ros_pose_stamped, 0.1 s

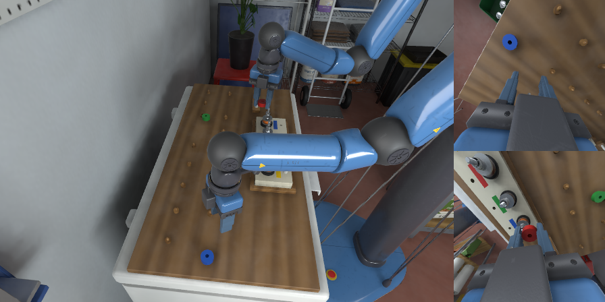R 482 -102 151, 0 0 -100, 95 -30 0, 31. L 575 326 88, 4 2 -100, 50 -87 0, 45. Base. Camera 541 684 654, 5 -72 -69, -100 -10 2
right_pose: {position: {x: 0.4821, y: -0.1017, z: 0.1508}, orientation: {x: -0.805, y: -0.593, z: -0.001, w: 0.000}}
right_gripper: {position: 0.0308}
left_pose: {position: {x: 0.5749, y: 0.3262, z: 0.0880}, orientation: {x: -0.966, y: -0.257, z: -0.020, w: 0.003}}
left_gripper: {position: 0.0446}
base: {forward: 0.0000, left: 0.0000, turn_left: 0.000}

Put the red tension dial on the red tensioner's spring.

right_pose: {position: {x: 0.4759, y: -0.0667, z: 0.1519}, orientation: {x: -0.757, y: -0.653, z: 0.000, w: 0.000}}
right_gripper: {position: 0.0239}
left_pose: {position: {x: 0.5907, y: 0.3713, z: 0.0770}, orientation: {x: -0.960, y: -0.280, z: -0.011, w: 0.005}}
